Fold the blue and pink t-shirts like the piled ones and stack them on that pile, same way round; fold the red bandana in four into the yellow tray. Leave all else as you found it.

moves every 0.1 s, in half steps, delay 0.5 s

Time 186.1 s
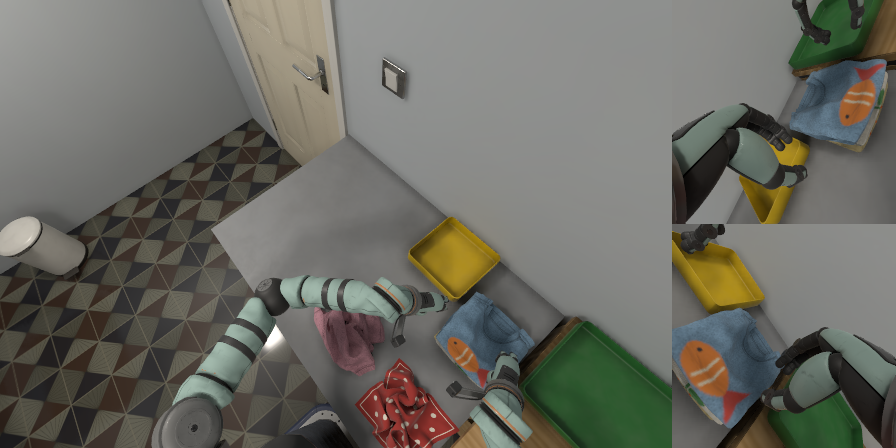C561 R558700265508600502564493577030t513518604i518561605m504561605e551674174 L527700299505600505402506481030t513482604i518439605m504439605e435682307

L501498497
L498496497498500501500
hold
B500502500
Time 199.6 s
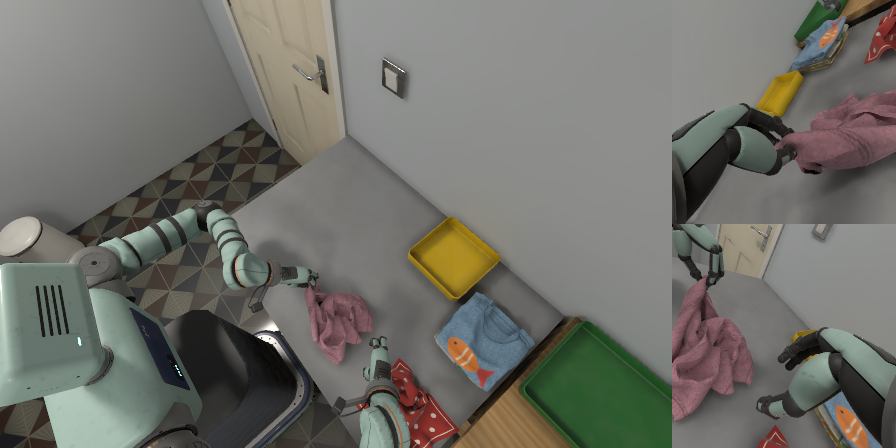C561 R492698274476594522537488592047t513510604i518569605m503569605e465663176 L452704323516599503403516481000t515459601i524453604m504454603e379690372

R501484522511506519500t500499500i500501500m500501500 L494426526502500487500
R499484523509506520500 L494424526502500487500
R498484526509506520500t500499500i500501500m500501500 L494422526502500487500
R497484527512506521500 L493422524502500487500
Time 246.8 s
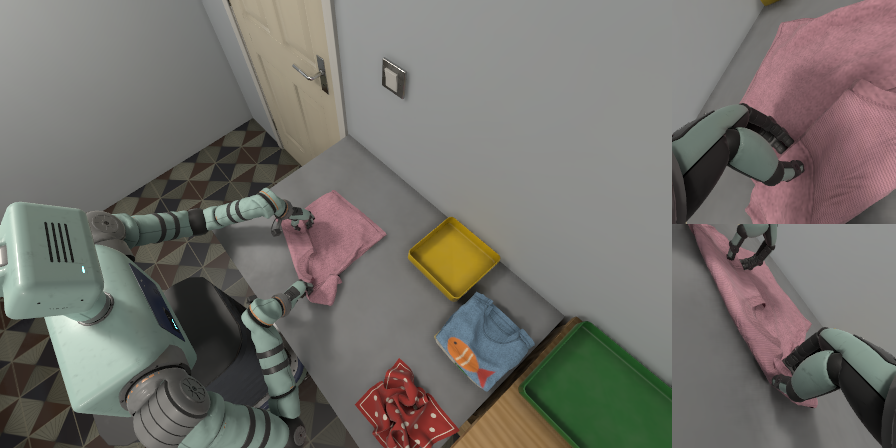C561 R444737325516598513567480571000t511538602i514548605m503545603e438722234 L440738384487599495407486466017t513474604i518445604m503445605e355716383

Lt500503501i500501500m500499500
L497496499t500495499i500505499m500502499
Lt499503501i500500501m500500501
Lt500498500i500501500m500501500
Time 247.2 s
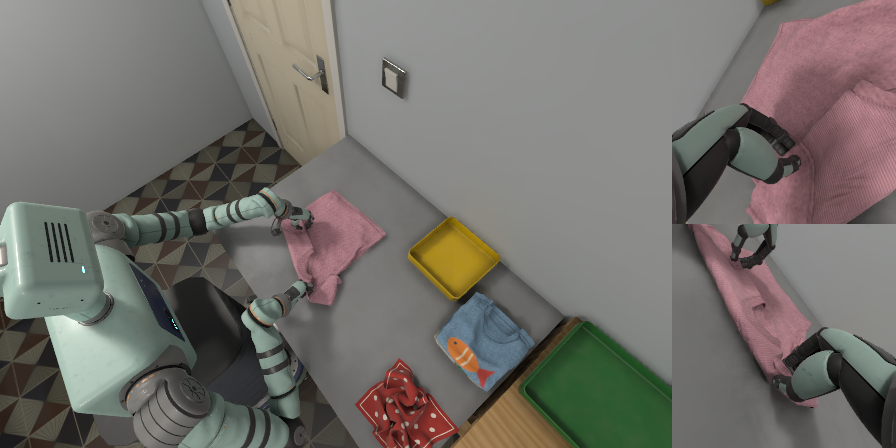C561 R444737325516598513567480571000t511538602i514548605m503545603e438722234 L440738384487599495407486466013t513472603i518446605m503446605e355716383

Lt500502501i500499501m500500501
L496498497t500498500i500502500m500501500
Lt501492498i500506498m500503499
L495496498t500500501i500501500m500501500
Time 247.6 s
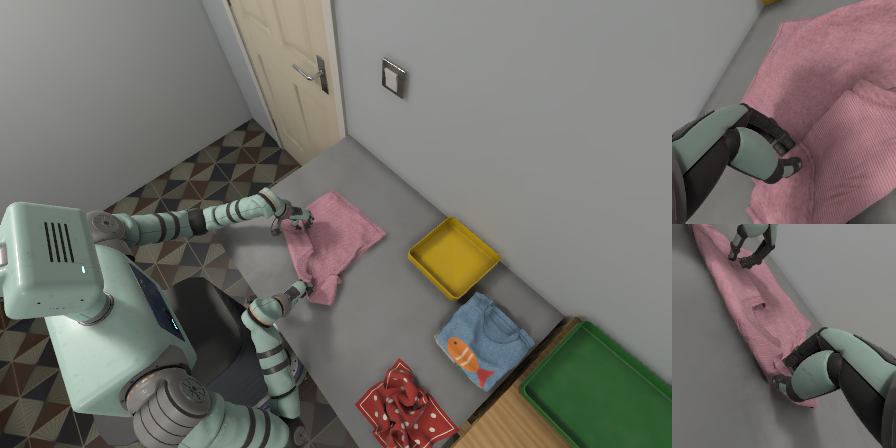C561 R444737325516598513567480571000t511538602i514548605m503545603e438722234 L440738384487599495407486466011t513472604i518449605m503447605e354717383

Lt501492498i500506498m500503499
Lt501485494i499511496m500506498
L496498497t503476488i499516493m501509496
L495498498i499515493
L495496498m500505498
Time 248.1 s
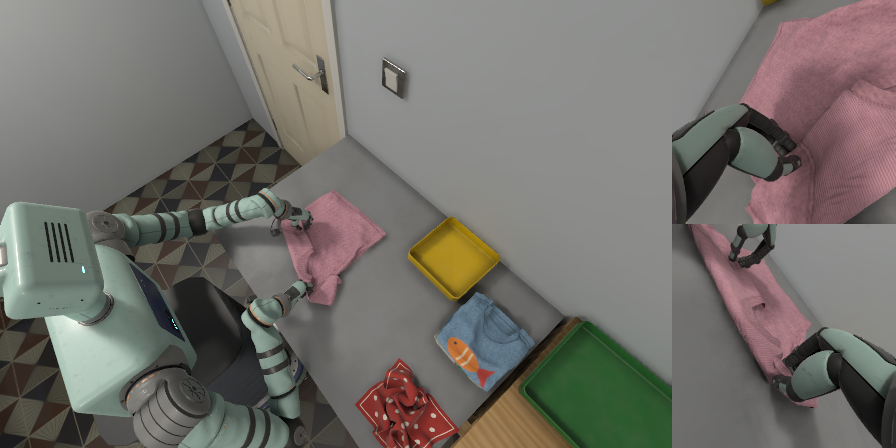C561 R444737325516598513567480571000t511538602i514548605m503545603e438722234 L439738384487599495407486466004t513467603i518453604m503449605e354717383

hold
Lt503480490i498516493m500505498
hold
Lm501505498
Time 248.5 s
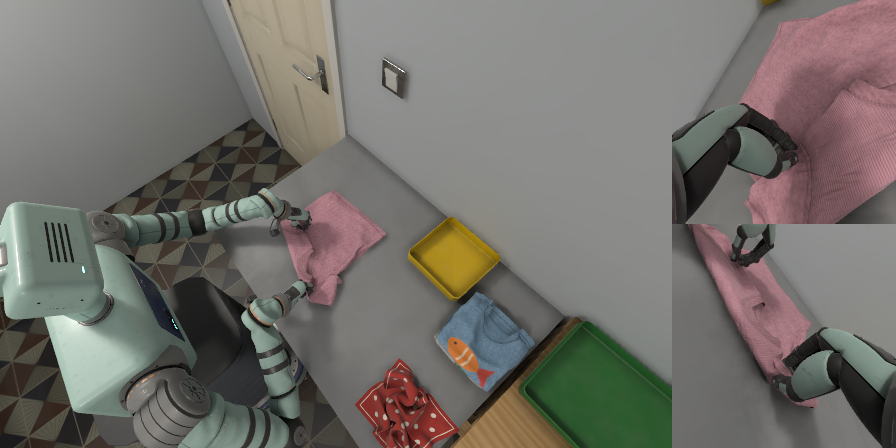C561 R444737325516598513567480571000t511538602i514548605m503545603e438722234 L439738384487599495407486466000t513464602i519454604m504454603e354717383

Lt503479490m500506498
L494488497t503479489
L488476495i496515493
L483466494m500507497
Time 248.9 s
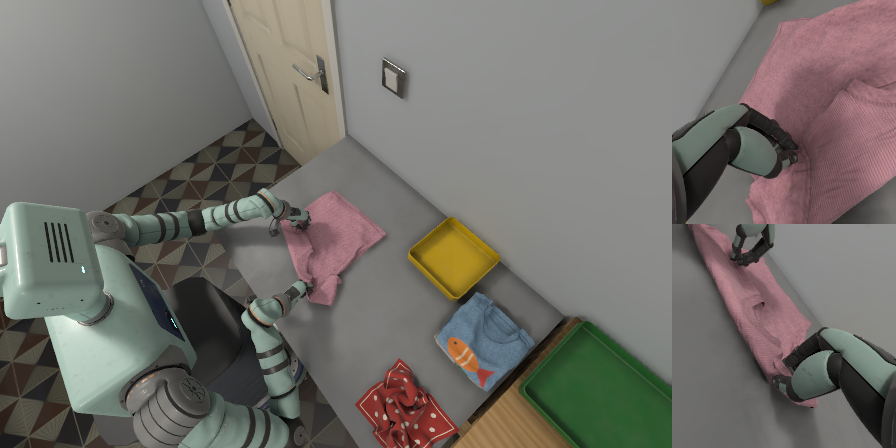C561 R444737325516598513567480571000t511538602i514548605m503545603e438722234 L439738384487599495407486466000t513463602i519455604m504455603e353717383

L479462491t504479489m501507497
L480464493i499517492
L484470495e504500495
L491480496
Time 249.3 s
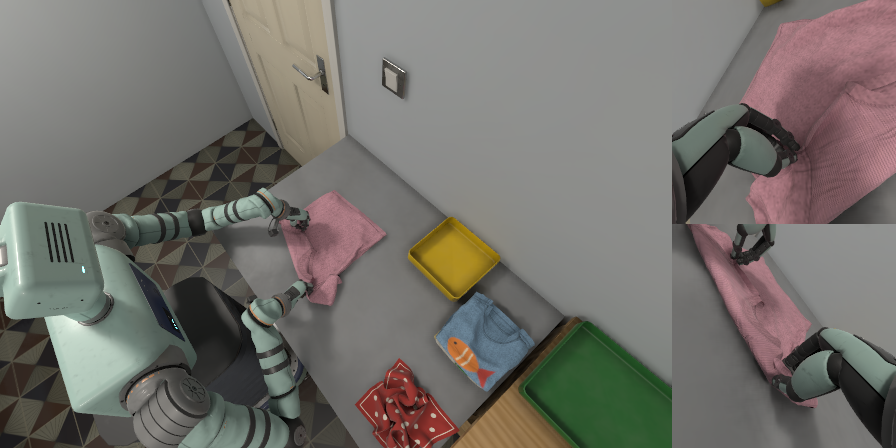C561 R444737325516598513567480571000t511538602i514548605m503545603e438722234 L438736383487599495407486466000t512463602i520456604m503455604e353717383

Lt505478489
hold
Lm500507497
Lt505478488m500508496
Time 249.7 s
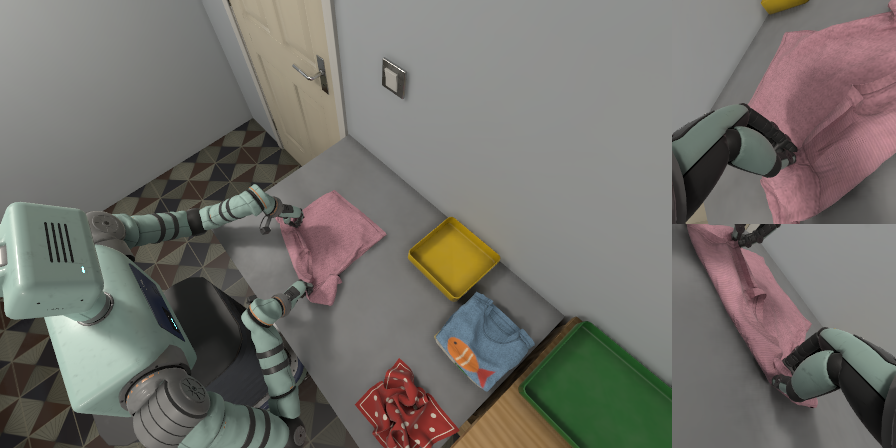C561 R444737325516598513567480571000t511538602i514548605m503545603e438722234 L434730382487599495407486466000t511463602i517456605m504455604e353717384

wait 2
R507482508 L494484501502498499500i499517491
R515466515498498501500 L490472506
R521460518497496504500 L488466507501498497500
R522460520 L488466507503498496500
R521456521499496503500e527488536 L487464505503498496500
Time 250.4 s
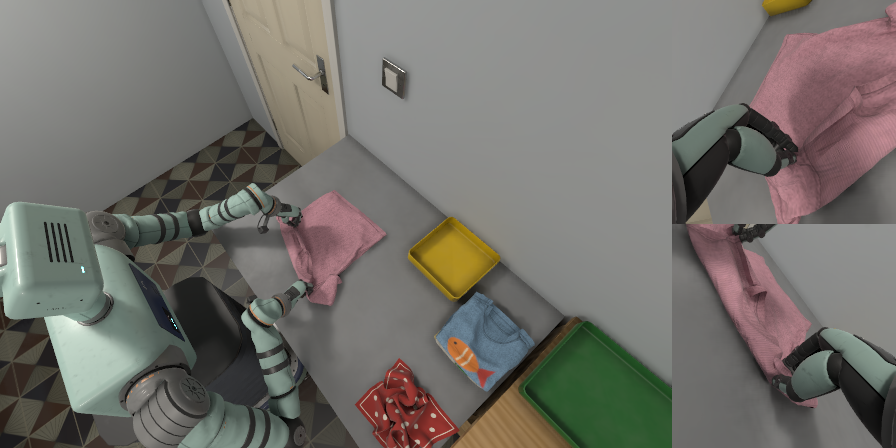C561 R444737325516598513567480571000t511538602i514548605m503545603e438722234 L434728382487599495407486466000t511463603i518456605m503455604e353717383

R520454519497494504500e529484536 L486464503502498495500
R521456518497494502500e527484536 L484466504502498495500
R519458517497496502500e523484533 L482468505503498496500
R516462516497496504500 L481470503503498496500
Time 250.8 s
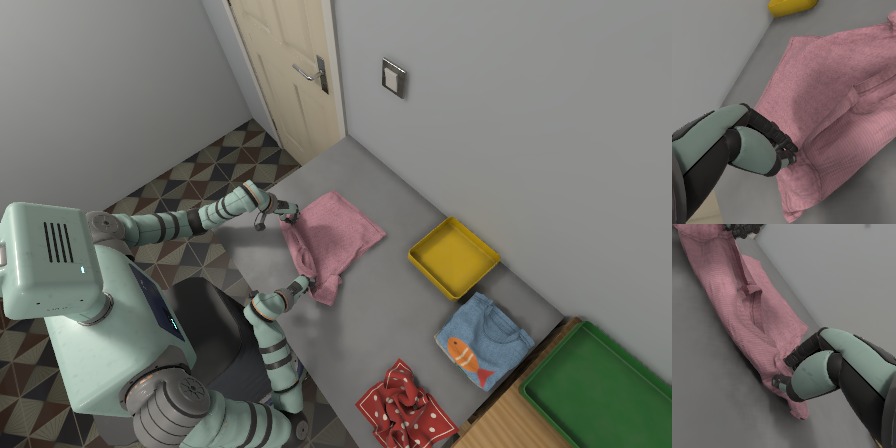C561 R448731329514598512566482573000t511538602i514548605m503545604e441721240 L432723383489599496407488464000t511463603i517456605m503455604e354716384

R514464513497494504500 L479472500502496495500
R512470509497494504500 L480478497502496495500
R509474509497494504500 L480482497503498494500
R506480506497494504500 L479486496503496494500
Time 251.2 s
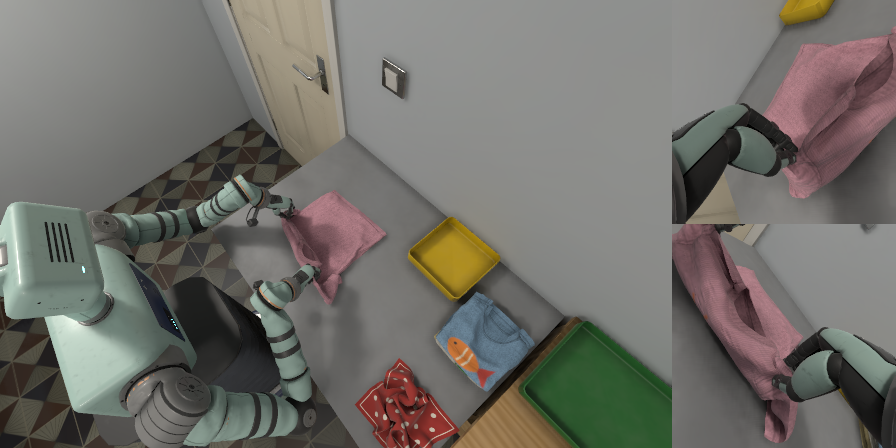C561 R452722333512599510564485576000t511538602i514548605m503545604e447718248 L429716384492600497408492463000t511463603i517456605m503455604e353715386

R501488502497494504500 L478492494502496495500
R494496494497496504500 L475500489502496495500
R487504489 L470508482503498494500
R479510482 L465518474503498494500
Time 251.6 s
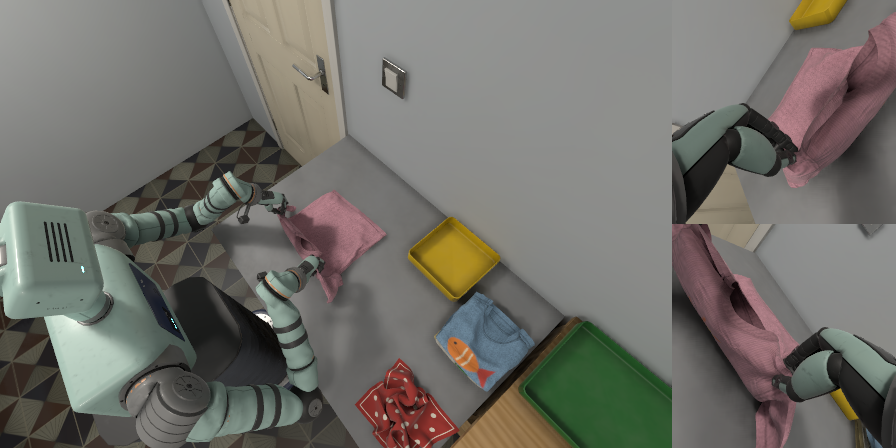C561 R456716336508599509561488578000t511538602i514548605m503545604e451714253 L425711385497600499408496461000t511463603i517456605m503455604e351716387

R473514476 L463524470503496494500
R472518474 L463526470503496494500
R473522476 L466528471504498495500
R478522480 L471530477
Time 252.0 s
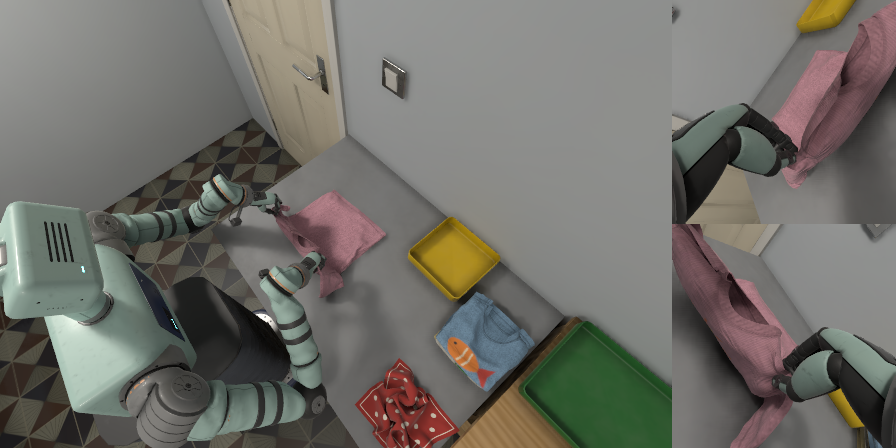C561 R456714336505600507558491581000t511538602i514548605m503545604e452713253 L421711384501600500409501458000t511463603i517456605m503455604e348717386

R481522486 L477530483
R483524486 L480530484
R484526488 L482530485499500498500
R486528487 L483528486
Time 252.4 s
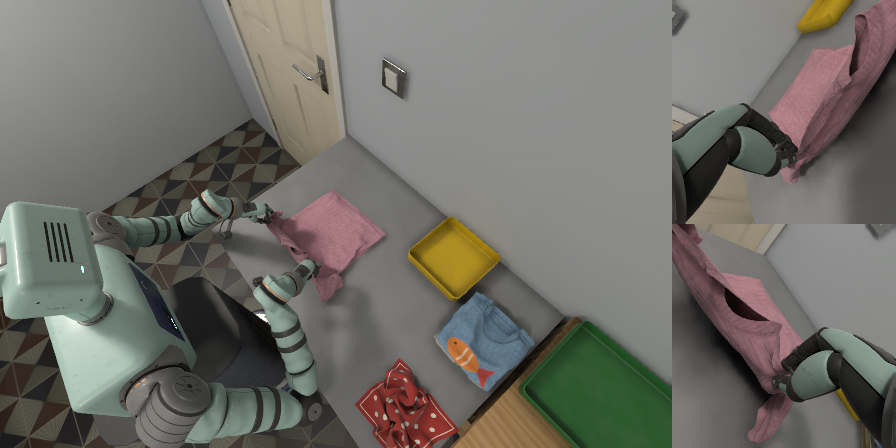C561 R450718331505600507558491581000t511538602i514548605m503545604e448717247 L413717377507600503411508456000t511463603i517456605m503455604e335724381

R487526489 L484528488
R488526491 L488528491
R488528491 L491528491
R491524491 L491526491
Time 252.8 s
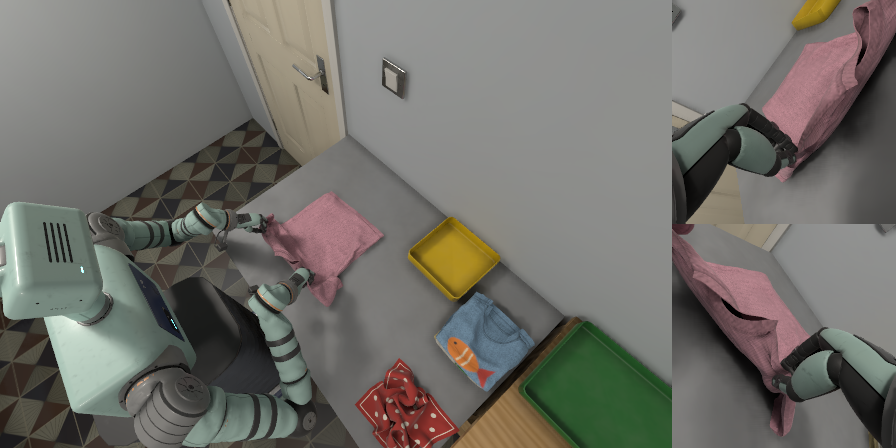C561 R446724328505600507558491581000t511538602i514548605m503545604e444719242 L408724373507600504411509456000t511463603i517456605m503455604e326726379

R492522493 L491524491
R493522495 L493522495
R493520495 L494518497
R495510496 L496510497
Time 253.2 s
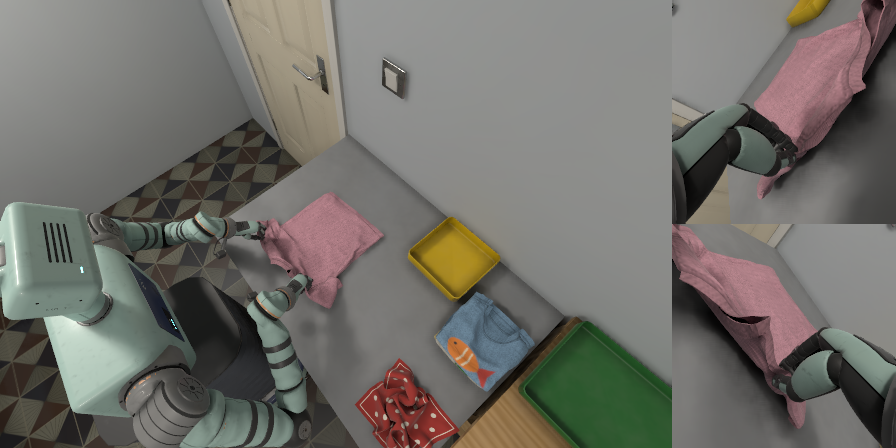C561 R444730326505600507558491581000t511538602i514548605m503545604e442720238 L406730371508600504411509456000t511463603i517456605m503455604e320726378

hold
hold
hold
hold
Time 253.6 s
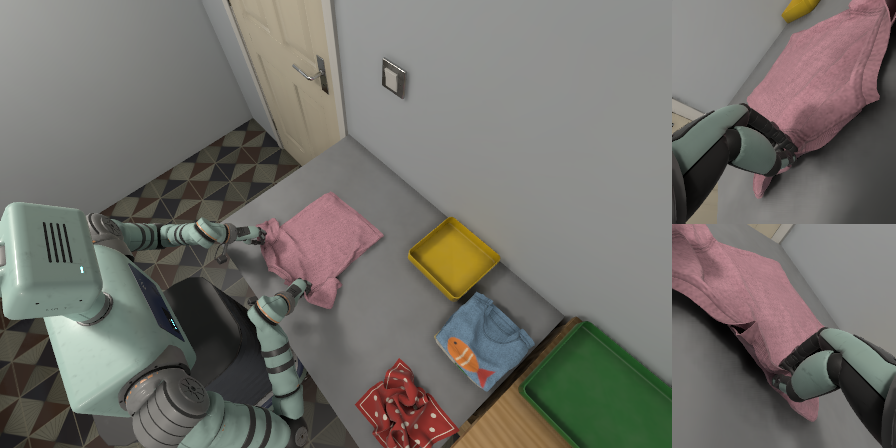C561 R442736324505600507558492581000t511538602i514548605m503545604e439721234 L404736370508600504411509456000t511463603i517456605m503455604e314726377

hold
R500498500498498501500 L500498500499500503500
R500498500495496503500t504513494i502485494m501497499 L500498500497500506500t504484493i499512495m501505498
R500498500493496504500t502501500i503494498m501502501 L500498500497502506500t503498499i500502499m501499500
R500498500495496503500t501492502i503501500m501505501 L500498500497502506500t502506501i501497500m501497501
R499498498495496503500t501488502i502504500m500508501 L497498499497502506500t503512502i502492500m500493501
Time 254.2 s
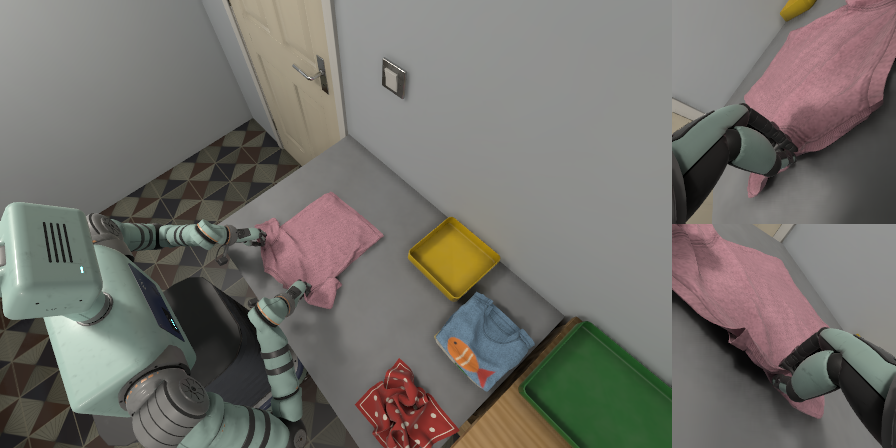C561 R442737324505600507558492581000t511538602i514548605m503545604e439721233 L404738370508600504411509456000t511463603i517456605m503455604e314726377

R499498498493496504500t500489502i502503500m500505501 L497498499497502506500t503509502i501495501m500496501
R499498498493496504500t500491501i501506500m500506500 L497498499497500506500t501510501i501492500m500493500
R499496498493496504500t500496500i500503500m500502500 L497498499497500506500t500503500i500497500m500498500
R502496499493496504500t500496500i500505500m500504500 L497496499497502506500t500505500i500495500m500495500
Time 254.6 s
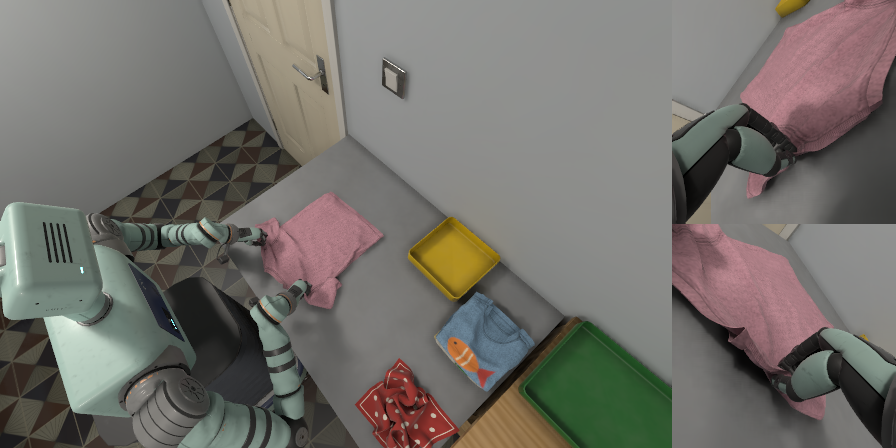C561 R442738324502600503556496583000t512537602i516548605m503546604e440721235 L404738370504600502410504457000t510463603i516455605m503453605e316726377

R502498499495496503500 L497496499497502506500t500501500i500498500m500498500
R499498498496496505500t500496500i500505500m500505500 L498498501498502508500t500505500i500495500m500495500
R498496497494496506500i500503500m500503500 Lt500502500i500498500m500498500
R500496496495496503500t500496500i500504500m500504500 L497498499498500505500t500505500i500495500m500495500
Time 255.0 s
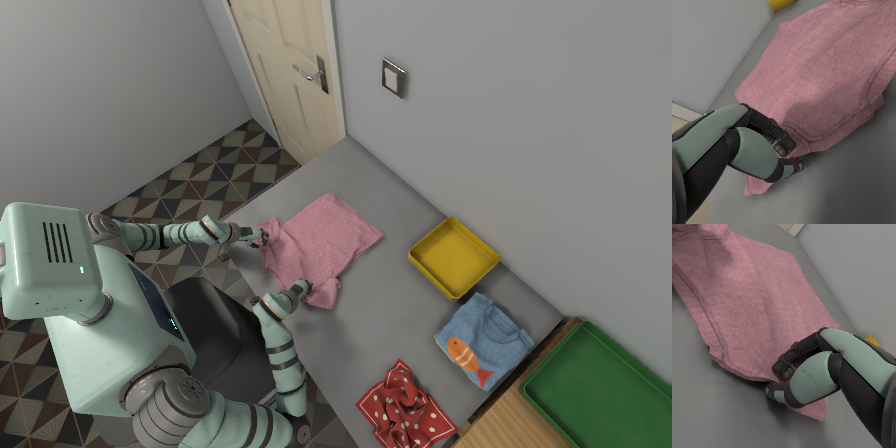C561 R442738324500600498554501584015t513525604i518553605m504553605e441720236 L403738370499600499410499457015t513475605i518448605m504447605e318726377

R500498496495496503500 L495496498497500506500t500502500i500498500m500498500
R496498489t500497500i500503500m500503500 L488496495t500504500i500496500m500496500
R492496482t500497500 L483496491t500502500i500498500m500498500
R490496483 L481496490t500503500i500498500m500498500
